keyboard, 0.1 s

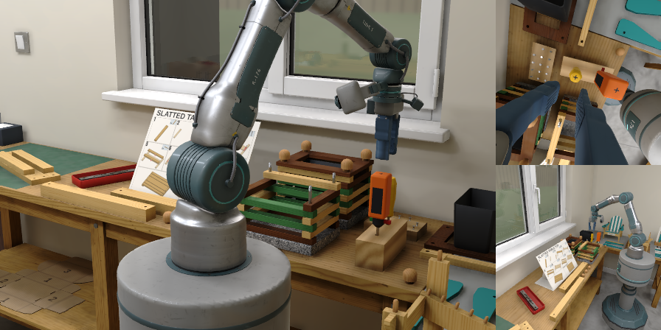R 336 392 1529, -1 100 0, -54 -1 -84, 32. Base. Camera 647, 0 27 96, 100 0 0

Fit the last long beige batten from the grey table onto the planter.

> d19 f2 s13
